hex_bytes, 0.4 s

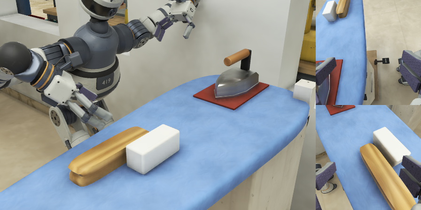R -142 399 784, 69 67 27, 34 3 -94, 120. L 42 360 1269, -38 66 -65, -75 19 63, 120. Camera 514, 0 44 90, 100 1 0

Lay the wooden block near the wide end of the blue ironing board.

77D9BB85A8358527B4000800800800800800800000
